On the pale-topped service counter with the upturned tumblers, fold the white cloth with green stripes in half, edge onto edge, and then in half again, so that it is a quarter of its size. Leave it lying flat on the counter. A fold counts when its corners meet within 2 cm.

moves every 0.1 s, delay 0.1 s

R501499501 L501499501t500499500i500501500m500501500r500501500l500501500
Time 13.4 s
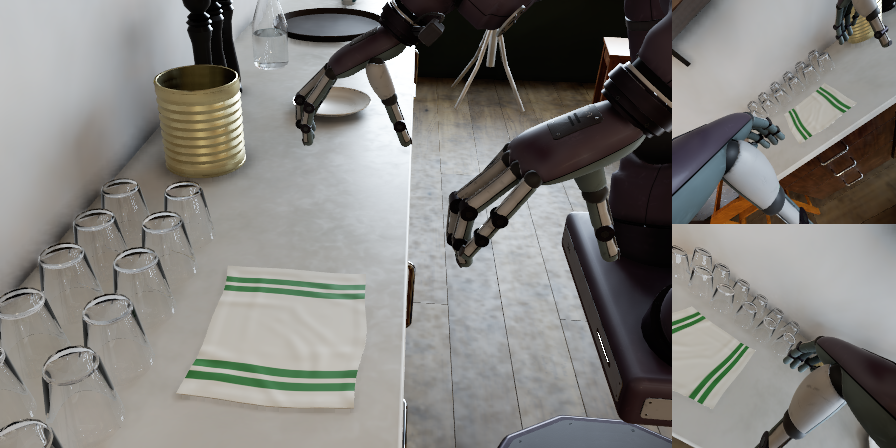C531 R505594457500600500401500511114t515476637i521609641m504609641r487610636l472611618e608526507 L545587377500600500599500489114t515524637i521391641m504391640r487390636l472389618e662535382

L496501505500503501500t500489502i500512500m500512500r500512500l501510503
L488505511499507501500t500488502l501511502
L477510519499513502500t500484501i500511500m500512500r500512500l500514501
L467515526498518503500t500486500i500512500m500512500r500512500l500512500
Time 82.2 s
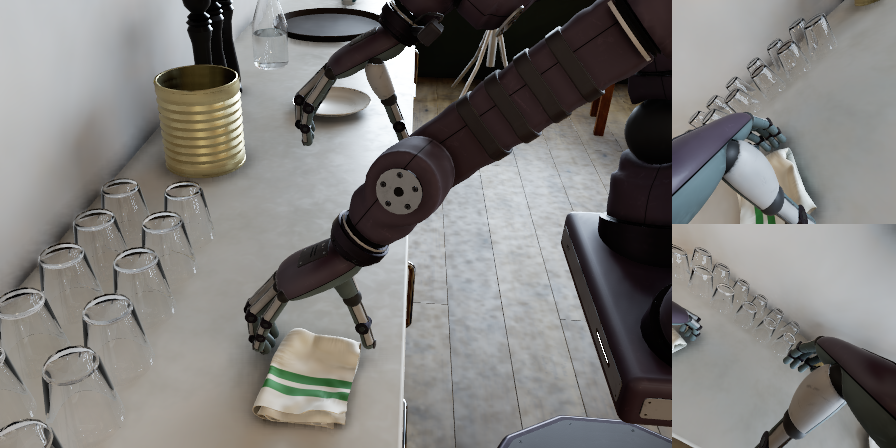C531 R504594457500600500401500511114t515476637i521609641m504609641r487610636l472611618e608526507 L492634401505600499599495484105t515518640i521398641m504398641r487397636l473395620e592528393

L504457499500500501500
L507451495500498502500
L510449493500496503500
L511454492501496504500
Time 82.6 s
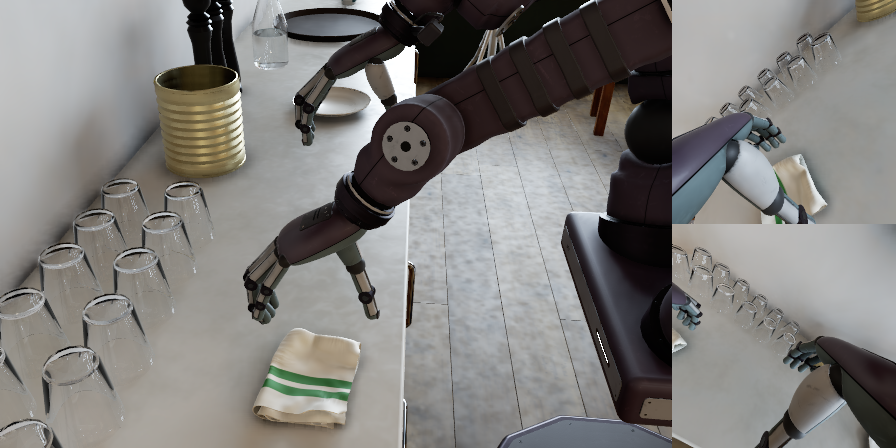C531 R504594457500600500401500511114t515476637i521609641m504609641r487610636l472611618e608526507 L493621401503600499599497485105t515518640i521398641m504398641r487397636l473395620e599527388

L510464492500496503500
L508478494
hold
L502495500
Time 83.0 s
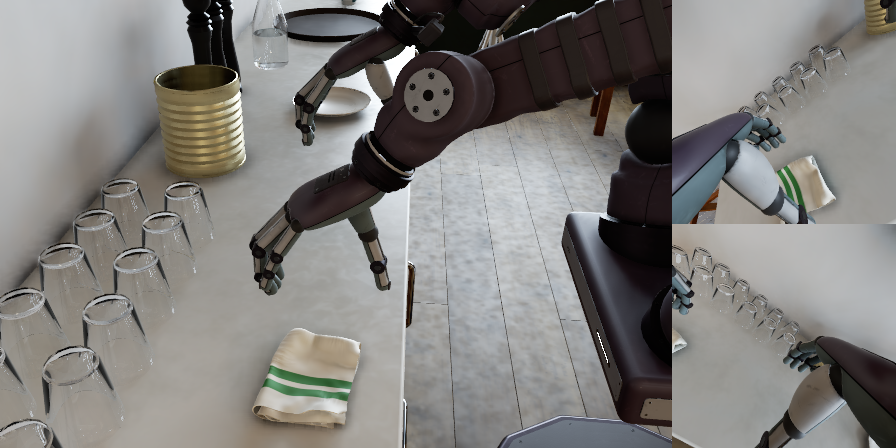C531 R505594457500600500401500511114t515476637i521609641m504609641r487610636l472611618e608526507 L496611398500600500599500489105t515518640i521398641m504398641r487397636l473395620e608527378

hold
L501498501
hold
hold
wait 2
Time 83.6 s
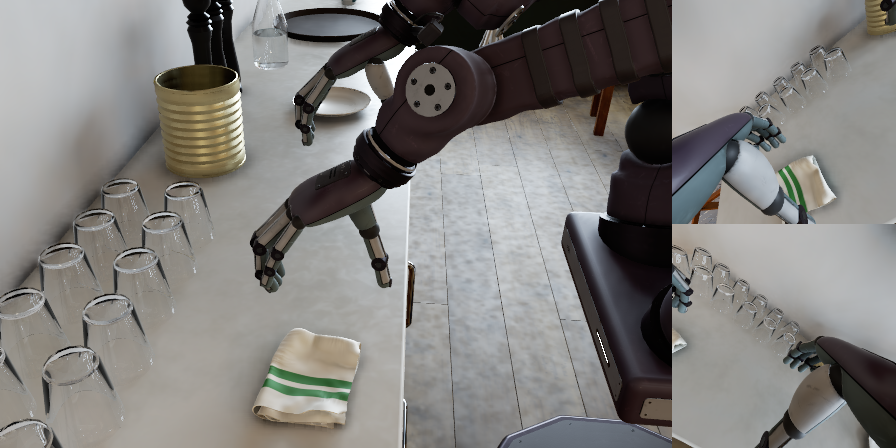C531 R504594457500600500401500511114t515476637i521609641m504609641r487610636l472611618e608526507 L496610398500600500599500489105t515518640i521398641m504398641r487397636l473395620e609527377

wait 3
Le500498505
Le500497508
Le500496513
Le501495518
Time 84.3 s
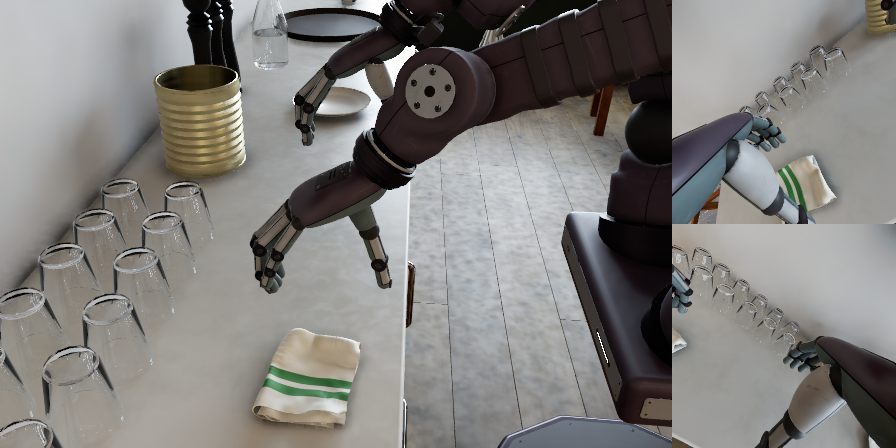C531 R504594457500600500401500511114t515476637i521609641m504609641r487610636l472611618e608526507 L496610398500600500599500489105t515518640i521398641m504398641r487397636l473395620e609527378

Le501494522
Le500494525
Le500494527
Le499495527
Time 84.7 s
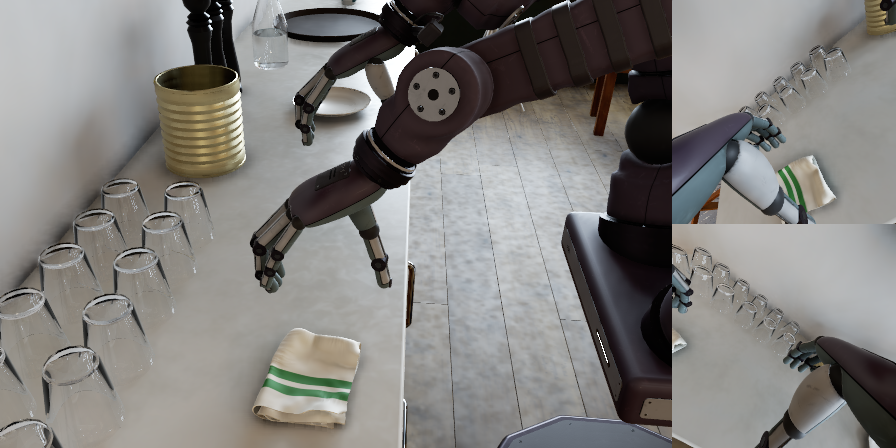C531 R504594457500600500401500511114t515476637i521609641m504609641r487610636l472611618e608526507 L496610398500600500599500489105t515518640i521398641m504398641r487397636l473395620e609526384

Le498495527
Le498496526
Le497497526
L501500501t500493500i500506500m500507500r500507500l500508500e497498524
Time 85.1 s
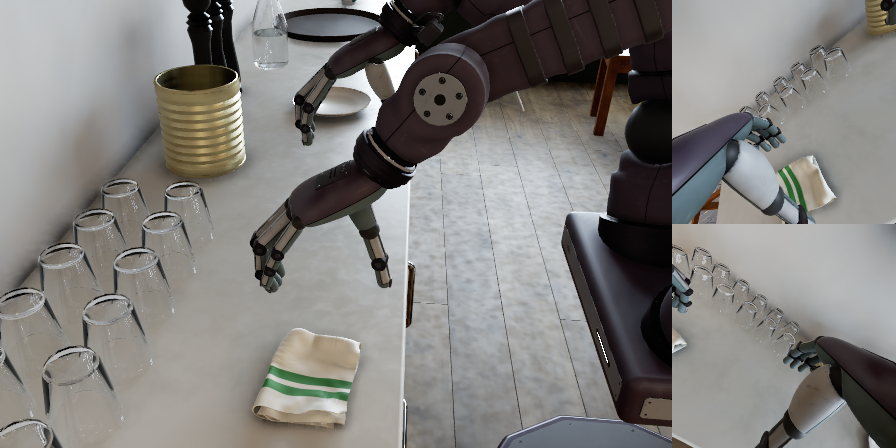C531 R504594457500600500401500511114t515476637i521609641m504609641r487610636l472611618e608526507 L496610398500600500599500489105t515518640i521398641m504398641r487397636l473395620e609524392

L501502501501500501500t500488500i500511500m500511500r500512500l500513500e498499517
L500504501501500503500t500488500i500511500m500511500r500512500l500511500e499499509
L500506501501501503500t500489500i500511500m500512500r500512500l500511500
L500506502500501504500t500489500i500511500m500512500r500512500l500512500
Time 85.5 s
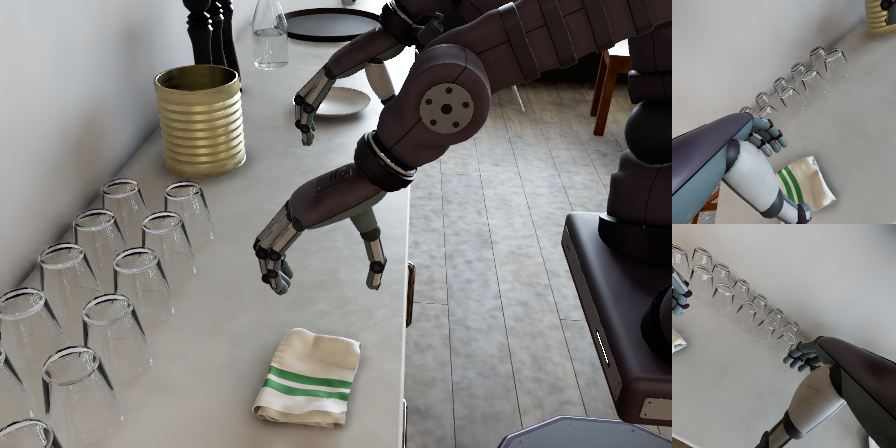C531 R504594457500600500401500511114t515476637i521609641m504609641r487610636l472611618e608526507 L496611398499600500599501489080t515505640i521410641m504410641r487410636l473408621e608524398

L499507502500501504500t500488500i500512500m500512500r500512500l500511500
L499507502500500504500t500490500i500512500m500513500r500512500l500511500
L499507502501500504500t500492500i500512500m500513500r500512500l500512500
L499507501501501504500t500495500i500513500m500513500r500512500l500512500
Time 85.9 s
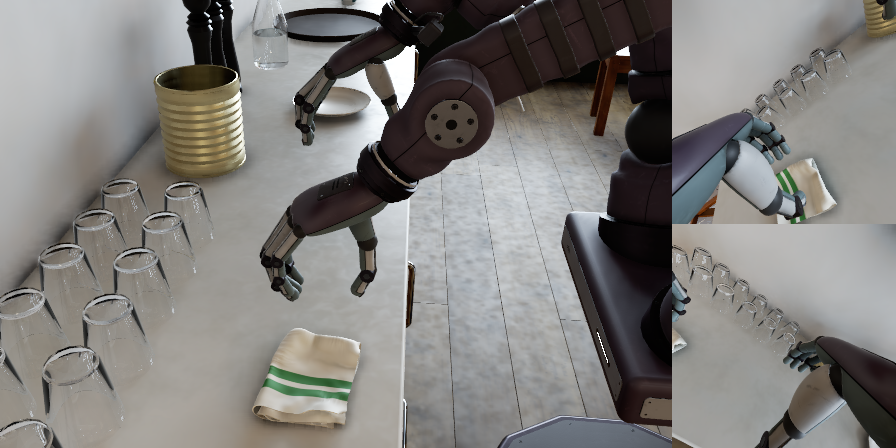C531 R504594457500600500401500511114t515476637i521609641m504609641r487610636l472611618e608526507 L495613399495600501599505488050t515491640i521425641m504426641r487426636l473423621e608523398

L500507501t500495500i500506500m500506500r500505500l500505500
L500507501500501504500t500494500i500506500m500504500r500504500l500504500
L499506502500501504500t500493500
L499507502500501504500t500501499i500504499m500502499
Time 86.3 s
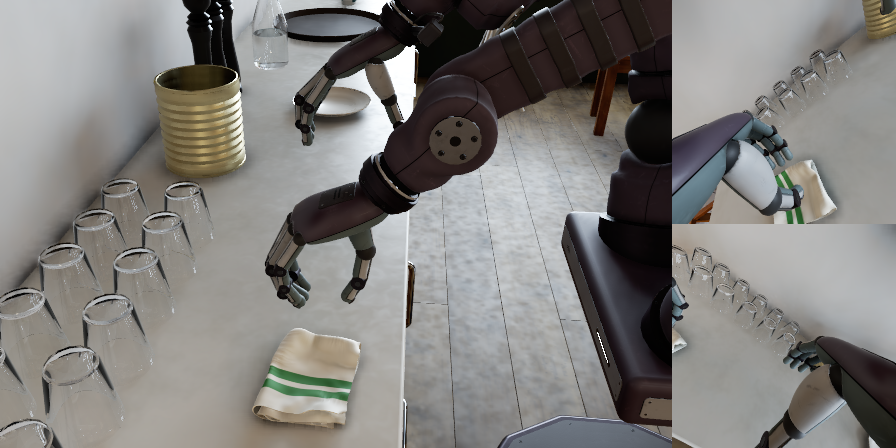C531 R504594457500600500401500511114t515476637i521609641m504609641r487610636l472611618e608526507 L494616399491600501599509488033t515484640i521436641m504436641r487435636l473433621e607524398

L499507501501500504500t500497499i500504499m500502499
L499507501501500504500i500501499m500501499
L499507501501500504500t500492499i500502499m500501499
L499507502500501504500t500492499i500502499m500501499
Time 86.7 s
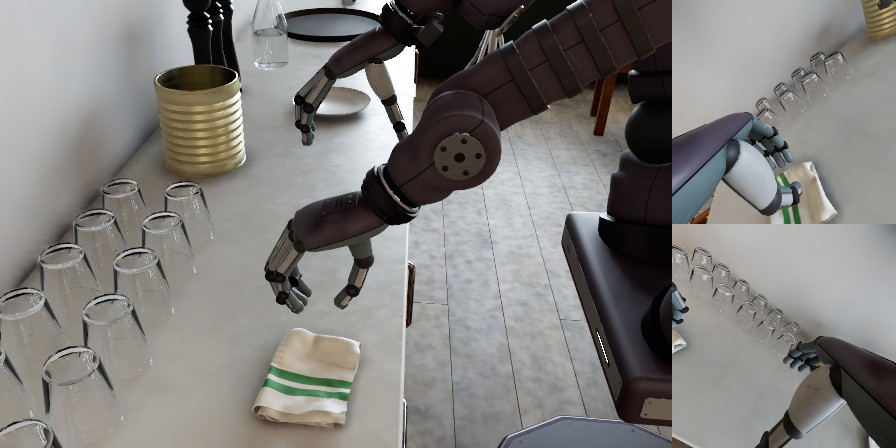C531 R504594457500600500401500511114t515476637i521609641m504609641r487610636l472611618e608526507 L493618399487599502598514487027t515480639i521439640m504438640r487436636l473434621e607524398

L499507502500501504500m500501500
L499507502t500503501i500497501m500499501
L500507501501501503500
L500507501501501504500
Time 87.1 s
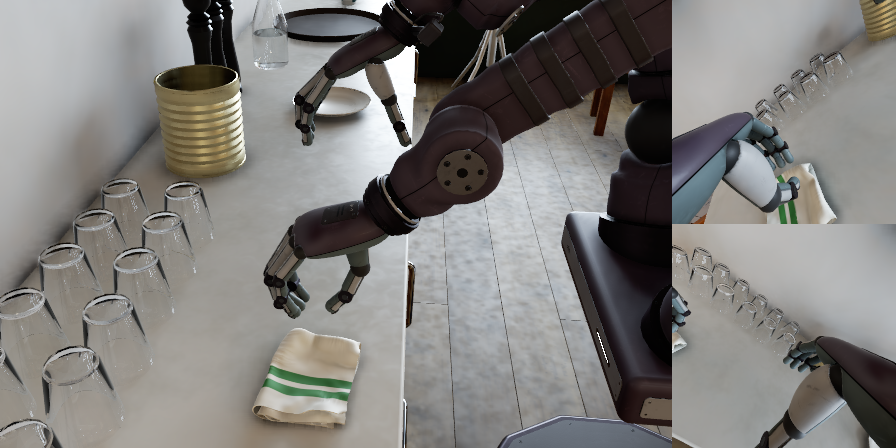C531 R504594457500600500401500511114t515476637i521609641m504609641r487610636l472611618e608526507 L492621400483599502598517486023t515476639i521439640m504438640r487436636l473434621e606524398

L500507501501501504500
L499507501500500504500
L499507502500500504500
L499507502500500504500
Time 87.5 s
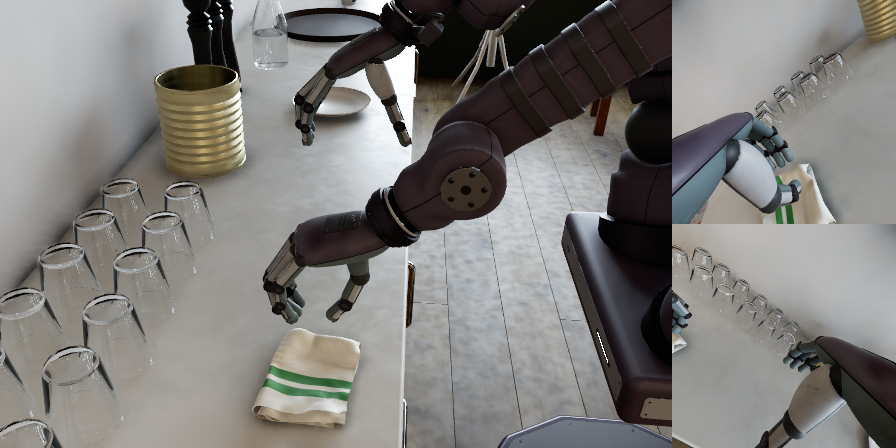C531 R504594457500600500401500511114t515476637i521609641m504609641r487610636l472611618e608526507 L491623400479598503597521486026t515479639i521438640m504438640r487436636l473434621e604524397

L500506502501501504500
L500505501501501504500
L500505500501501504500
L500506501
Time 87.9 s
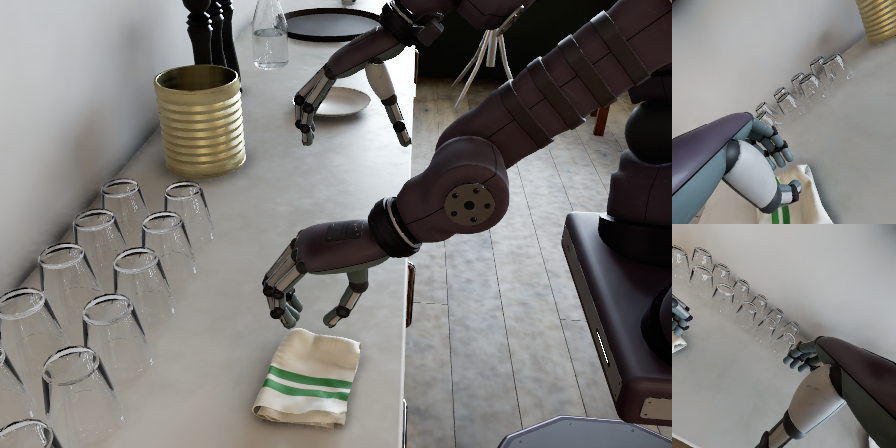C531 R504594457500600500401500511114t515476637i521609641m504609641r487610636l472611618e608526507 L491625401475597504596525485026t515479639i521438640m504438640r487436636l473434621e603524397

L500509501500500503500
L500512502
L500515501
L500517501
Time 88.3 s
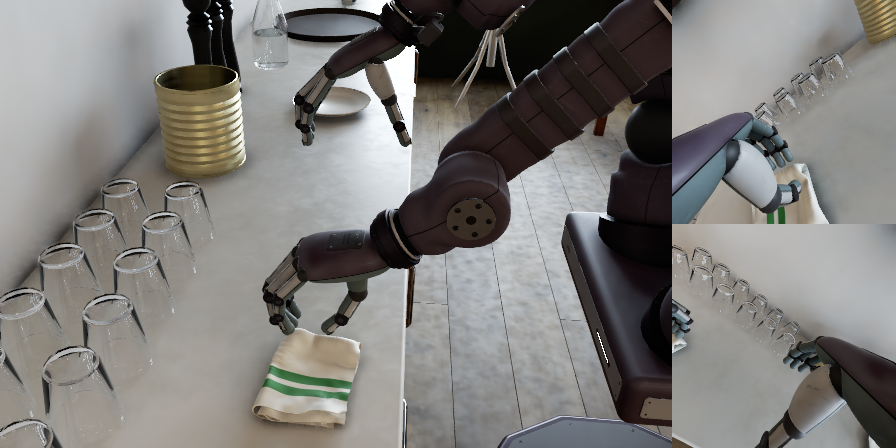C531 R504594457500600500401500511114t515476637i521609641m504609641r487610636l472611618e608526507 L490629401472596504595528485026t515479639i521438640m504438640r487436636l473434621e601525397

L500517500
L500516501500500499500
L499512501499501493500
L497508501498501486500
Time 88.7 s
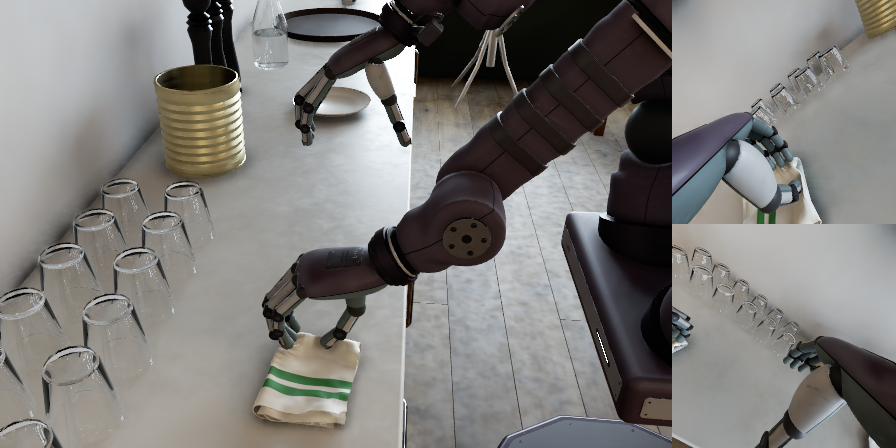C531 R504594457500600500401500511114t515476637i521609641m504609641r487610636l472611618e608526507 L490634401473596504595528485026t515479639i521438640m504438640r487436636l473434621e597526398

L496505501497500480500
L496503501497500479500
L498501501497500485500
L499500500
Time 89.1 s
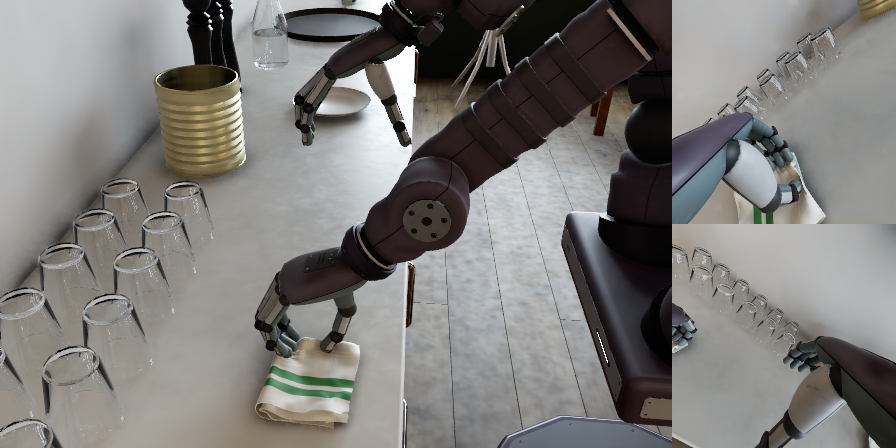C531 R504594457500600500401500511114t515476637i521609641m504609641r487610636l472611618e608526507 L489637401492600501598508484026t515479639i521438640m504438640r487436636l473434621e592527398

L501500500499500497500
L501499500m500499500
hold
Li500499500
hold
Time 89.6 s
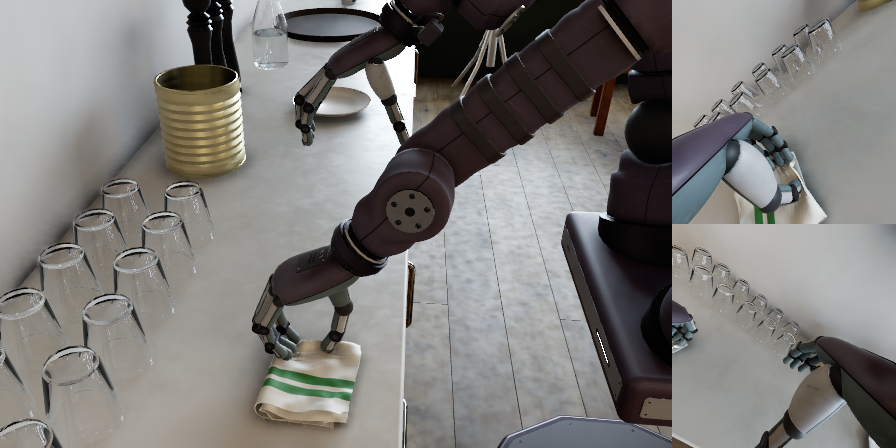C531 R504594457500600500401500511114t515476637i521609641m504609641r487610636l472611618e608526508 L489637401497600500599503484027t515479639i521437640m504437640r487436636l473434621e591528398

hold
L501496501i500499501
L501492501
L501482501
L501473500i500501500
L502461500
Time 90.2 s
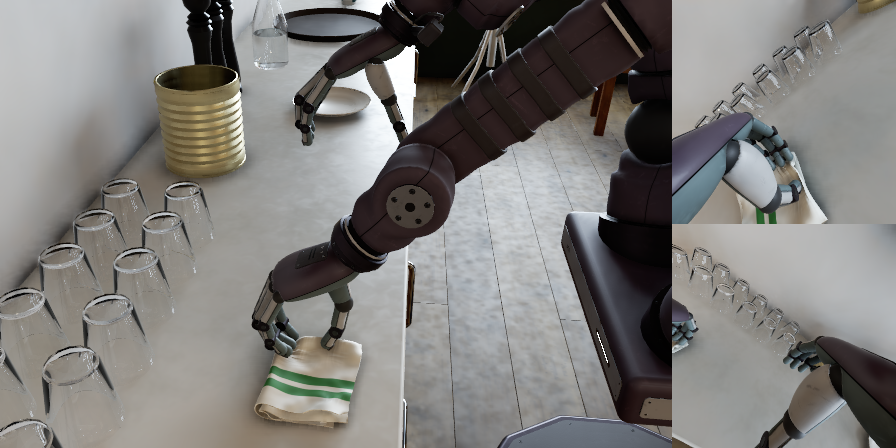C531 R504594457500600500401500511114t515476637i521609641m504609641r487610636l472611618e608526507 L489635401497600500599503484028t515479639i521436641m504437640r487436636l473434621e592528397

L505452500
L512445499500499499500e535494476
L520443497500498498500e541499455
L525449496500497498500e539510428
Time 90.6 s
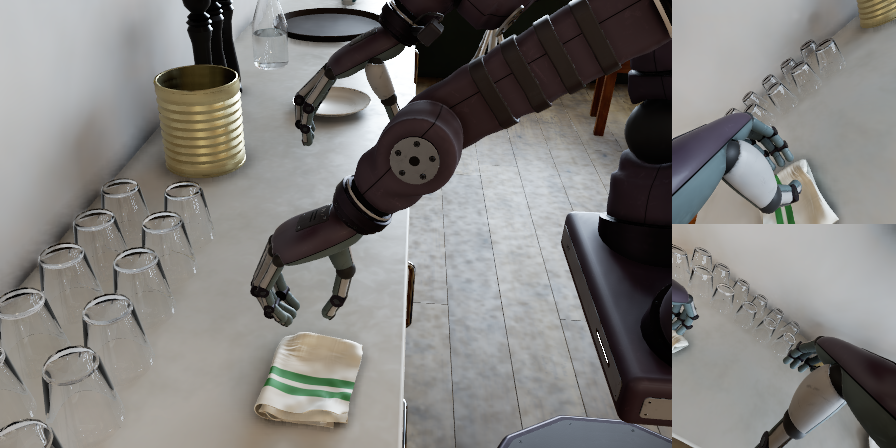C531 R504594457500600500401500511114t515476637i521609641m504609641r487610636l472611618e608526507 L490621401497600500599503484027t515479639i521437641m504437640r487436636l473434621e600526393

L526457496500497498500e532520415
L524462495499496499500e524525423
L521466496499497499500e517523443
L517473497
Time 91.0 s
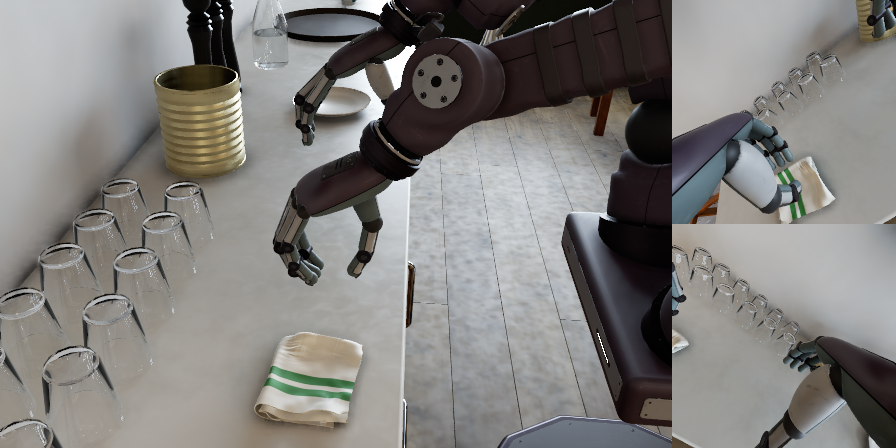C531 R505594457500600500401500511114t515476637i521609641m504609641r487610636l472611618e608526507 L498607400499600501599501487027t515479639i521437641m504437640r487436636l473434621e612530370

L512483498
hold
hold
hold
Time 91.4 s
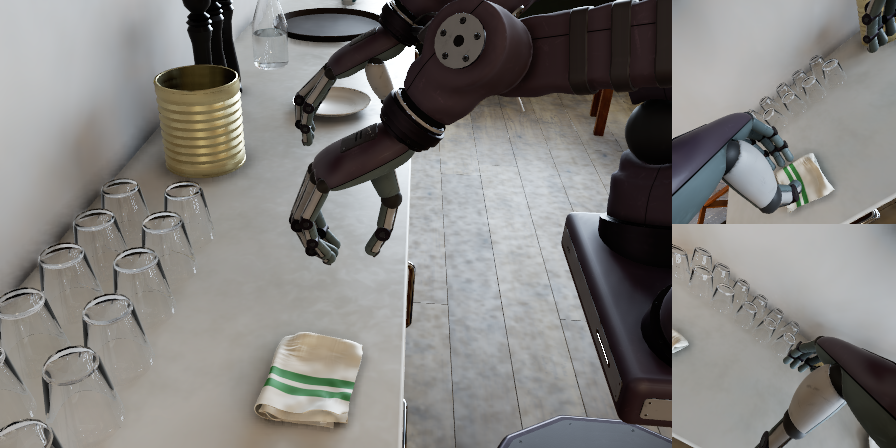C531 R504594457500600500401500511114t515476637i521609641m504609641r487610636l472611618e608526507 L502600399500600500599500489027t515479639i521437641m504437640r487436636l473434621e615534361

L501498501500499500500
hold
L501499501
L501499501500500500500
hold
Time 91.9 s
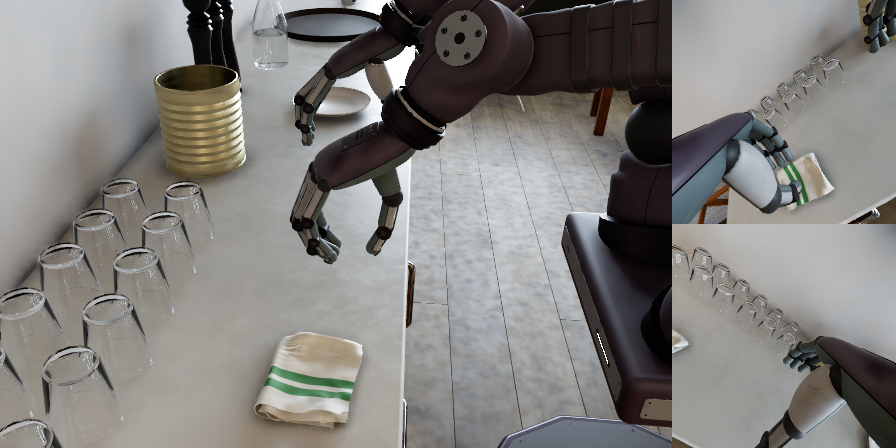C531 R504594457500600500401500511114t515476637i521609641m504609641r487610636l472611618e608526507 L502600399500600500599500490027t515479639i521437641m504437640r487436636l473434621e615534361

hold
hold
hold
hold
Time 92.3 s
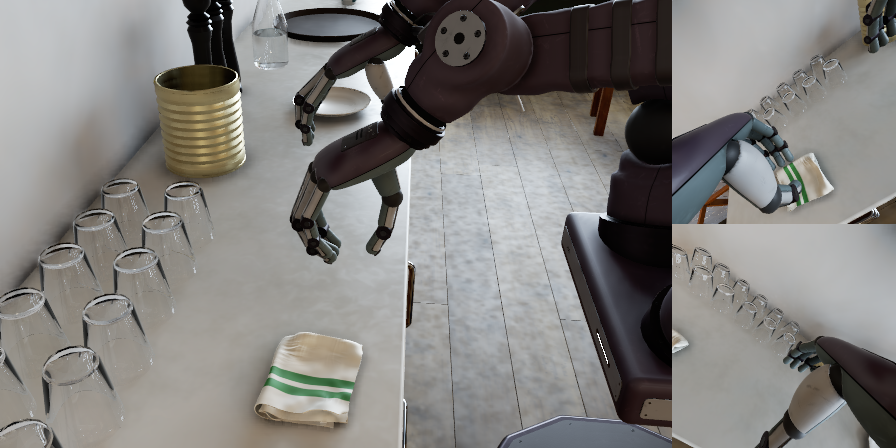C531 R504594457500600500401500511114t515476637i521609641m504609641r487610636l472611618e608526507 L502600399500600500599500489027t515479639i521437641m504437640r487436636l473434621e615534361

hold
hold
hold
hold
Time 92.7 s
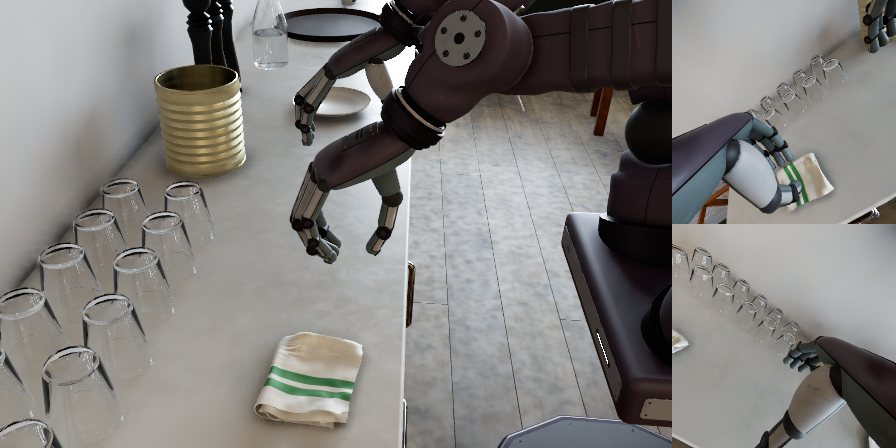C531 R504594457500600500401500511114t515476637i521609641m504609641r487610636l472611618e608526507 L502600399500600500599500489027t515479639i521437641m504437640r487436636l473434621e615534361

done
